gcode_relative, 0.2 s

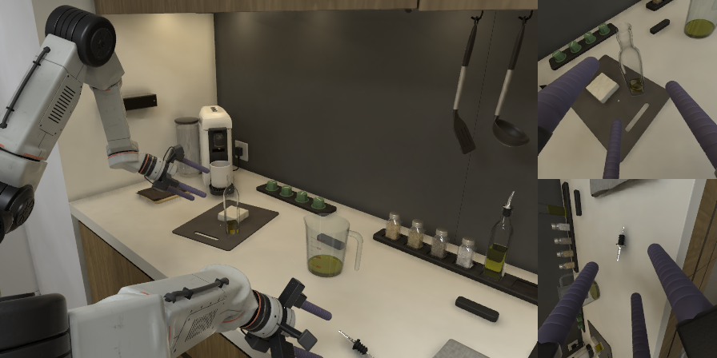R 693 131 98, 65 39 -65, 16 -91 -38, 76. L 393 689 175, 82 26 -51, 30 -95 0, 100. Camera 614 -505 657, -1 93 -35, 100 1 0

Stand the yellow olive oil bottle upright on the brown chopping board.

M2
